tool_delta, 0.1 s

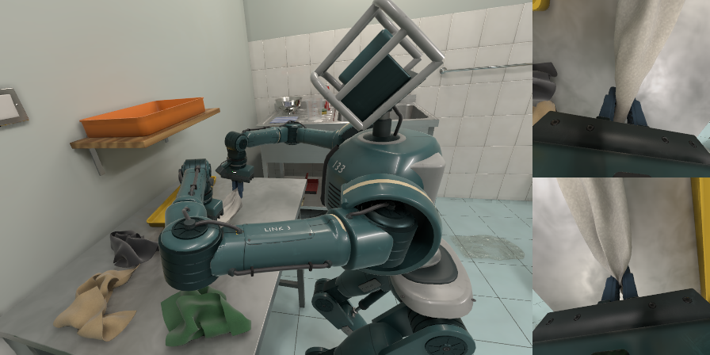R -150 438 806, -12 99 3, -93 -13 34, 7. L -226 440 585, -12 99 4, 94 13 -32, 19. Base. Camera 1330, -4 42 91, 99 10 0

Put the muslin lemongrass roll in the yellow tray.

R499502497498500499501 L501499496501499500491 B500500500
